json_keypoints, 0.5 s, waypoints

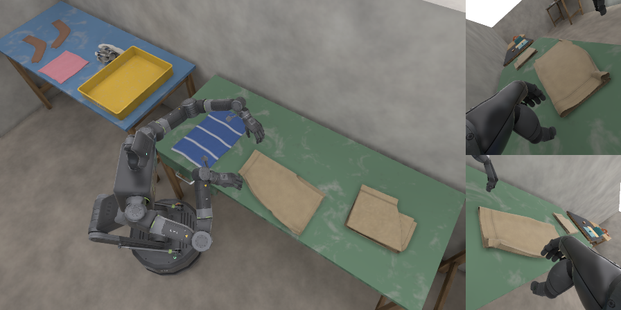R 507 -33 940, 18 3 -98, 98 9 18, 57, tips 15 11 124, 21 83 125, 4 83 125, -12 84 122, -27 86 109. L 641 277 904, 7 -16 -98, -67 72 -17, 58, tips 15 -10 124, 21 -83 125, 4 -83 125, -13 -84 121, -28 -86 110. Base. Camera 571 -853 2458, -3 55 -83, 100 -3 -6
{"right": {"points": [485.1, -36.9, 1058.1, 468.9, -36.5, 933.0, 544.7, -29.8, 947.2], "thumb": [15.0, 10.7, 124.2], "index": [21.0, 83.0, 125.2], "middle": [3.9, 83.0, 125.0], "ring": [-12.2, 83.5, 121.8], "little": [-27.4, 86.0, 109.3]}, "left": {"points": [631.9, 295.7, 1021.8, 614.6, 305.2, 897.2, 667.1, 248.7, 910.1], "thumb": [15.1, -10.2, 124.2], "index": [20.7, -83.3, 125.0], "middle": [3.8, -83.4, 125.4], "ring": [-12.8, -83.6, 121.4], "little": [-28.0, -85.7, 109.7]}, "base": [0.0, 0.0, 0.000]}

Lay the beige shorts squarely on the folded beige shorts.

{"right": {"points": [533.4, 106.7, 969.5, 511.5, 114.8, 845.5, 588.2, 115.2, 856.2], "thumb": [15.1, 10.4, 124.3], "index": [20.9, 83.2, 125.2], "middle": [4.0, 83.2, 125.0], "ring": [-12.2, 83.7, 121.8], "little": [-27.3, 86.0, 109.4]}, "left": {"points": [651.5, 261.2, 965.7, 632.5, 274.7, 841.7, 675.7, 210.4, 852.8], "thumb": [15.2, -9.9, 124.2], "index": [20.6, -83.5, 125.0], "middle": [3.8, -83.6, 125.4], "ring": [-12.8, -83.8, 121.4], "little": [-27.9, -85.7, 109.7]}}
